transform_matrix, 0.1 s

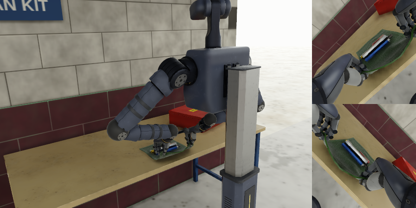R 304 -96 62, 14 3 -99, 97 20 15, 0, tips 14 37 124, 21 48 125, 4 49 124, -13 47 122, -27 49 109. L 316 97 63, 14 -3 -99, -96 24 -15, 0, tips 16 -43 123, 22 -57 125, 4 -53 124, -13 -51 122, -28 -53 109. Base. Camera -714 912 697, 77 -58 -25, -61 -79 -4
right matrix: -0.200 0.970 0.142 0.304 0.980 0.197 0.032 -0.096 0.003 0.145 -0.989 0.062; gripper: 0.000; thumb: 0.014 0.037 0.124; index: 0.021 0.048 0.125; middle: 0.004 0.049 0.124; ring: -0.013 0.047 0.122; little: -0.027 0.049 0.109
left matrix: -0.238 -0.961 0.142 0.316 -0.971 0.236 -0.034 0.097 -0.001 -0.146 -0.989 0.063; gripper: 0.000; thumb: 0.016 -0.043 0.123; index: 0.022 -0.057 0.125; middle: 0.004 -0.053 0.124; ring: -0.013 -0.051 0.122; little: -0.028 -0.053 0.109
base: 0.000 0.000 0.000

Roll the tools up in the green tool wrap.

right matrix: -0.200 0.962 0.186 0.295 0.980 0.196 0.039 -0.095 0.001 0.190 -0.982 0.048; thumb: 0.019 0.068 0.110; index: 0.019 0.031 0.117; middle: 0.005 0.042 0.121
left matrix: -0.238 -0.953 0.187 0.308 -0.971 0.233 -0.049 0.097 0.003 -0.194 -0.981 0.049; thumb: 0.019 -0.068 0.110; index: 0.020 -0.040 0.118; middle: 0.004 -0.048 0.121
